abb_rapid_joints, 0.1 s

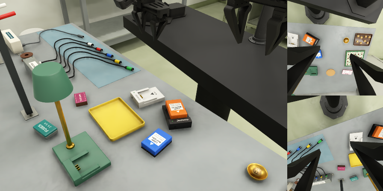R joints 58 39 46 -2 95 52, 350 -21 177, 3 -2 -100, -10 100 -2, 66. L joints 27 -9 94 -2 98 25, 329 342 286, -4 7 -100, 4 100 7, 66. Camera 714 607 484, -38 -69 -61, -87 49 -1
T_ROB_R: MoveAbsJ [57.9,39.2,45.9,-2.1,95.1,52.2], vmax, fine, tool0;
T_ROB_R: g_MoveTo 66.0;
T_ROB_L: MoveAbsJ [27.2,-9.0,94.4,-2.4,98.4,24.8], vmax, fine, tool0;
T_ROB_L: g_MoveTo 66.0;

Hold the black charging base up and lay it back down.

T_ROB_R: MoveAbsJ [57.9,39.2,45.9,-2.1,95.0,52.2], vmax, fine, tool0;
